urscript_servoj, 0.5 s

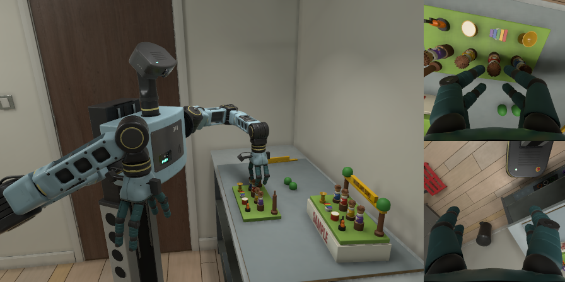R joints 118 102 -87 134 -71 115 127, 280 -370 270, 0 0 -100, 0 100 0, 112, tips 19 -66 131, 19 66 131, -19 66 131, -19 -66 131. L joints 56 79 -62 130 81 -90 -2, 362 286 102, 0 0 -100, -62 79 0, 30, tips 18 23 131, 19 -23 131, -19 -23 131, -19 23 131. Torso joints 675. Base. Camera 675 -825 652, -41 86 -30, 91 41 -5
servoj([2.0615, 1.7720, -1.5175, 2.3437, -1.2464, 2.0152, 2.2139]) # right
rq_move(0) # right
set_thumb([0.019, -0.066, 0.131]) # right
set_index([0.019, 0.066, 0.131]) # right
set_middle([-0.019, 0.066, 0.131]) # right
set_ring([-0.019, -0.066, 0.131]) # right
servoj([0.9713, 1.3718, -1.0855, 2.2691, 1.4147, -1.5623, -0.0367]) # left
rq_move(187) # left
set_thumb([0.018, 0.023, 0.131]) # left
set_index([0.019, -0.023, 0.131]) # left
set_middle([-0.019, -0.023, 0.131]) # left
set_ring([-0.019, 0.023, 0.131]) # left
set_torso([0.675])
set_base([0.000, 0.000, 0.0000])

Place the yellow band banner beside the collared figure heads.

servoj([1.0520, 1.5739, -0.9629, 2.2169, 1.6215, -1.6405, 0.1954]) # left
set_index([0.019, -0.022, 0.131]) # left
set_base([0.000, 0.000, 0.0002])
